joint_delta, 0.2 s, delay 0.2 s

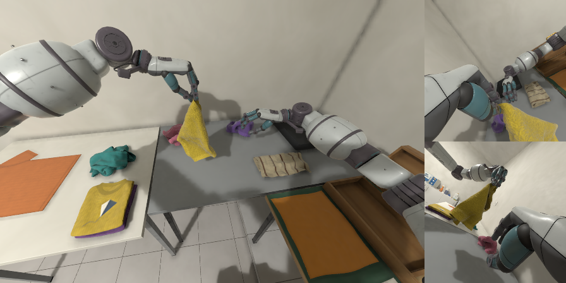R joints 66 55 -38 81 139 -64 -80, 760 -298 974, 18 64 -74, 20 72 67, 36, tips 22 30 153, 30 86 155, 6 87 155. L joints 109 41 -70 99 115 -50 -32, 725 -30 1187, 8 -41 -91, -13 90 -42, 0, tips 22 -49 153, 32 -66 156, 7 -55 151. Torso joints 452. Base. Head -10 42. Camera 213 -15 1416, 73 -13 -67, -17 -98 0

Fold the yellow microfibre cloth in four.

R517484495473495470495499t500500500i500499500m500500500 L484449544414598334329500t505466485i496527487m500506497 B500500500 E500500
